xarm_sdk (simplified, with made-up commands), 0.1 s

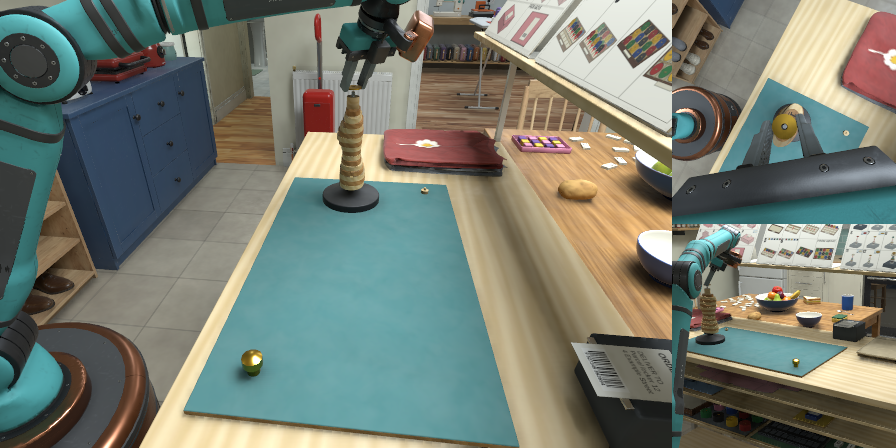R 799 277 280, -24 41 -88, 87 50 0, 33. Camera 717 -580 461, 5 85 -52, 100 -5 0
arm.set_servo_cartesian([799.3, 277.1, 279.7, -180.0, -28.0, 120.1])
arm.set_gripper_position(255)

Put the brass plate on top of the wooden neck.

arm.set_servo_cartesian([799.2, 276.6, 274.2, -180.0, -28.0, 120.1])
arm.set_gripper_position(180)
